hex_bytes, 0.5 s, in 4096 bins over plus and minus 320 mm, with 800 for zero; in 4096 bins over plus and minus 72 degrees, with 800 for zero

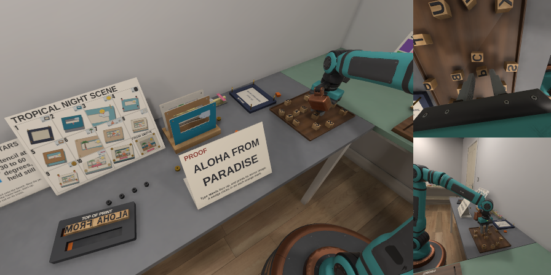R 465 584 689, 0 100 0, 61 0 -79, 33. Base. Camera 632, -4 73 68, 100 6 0

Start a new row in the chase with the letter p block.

7F88008837FE7FF80EB32800800800
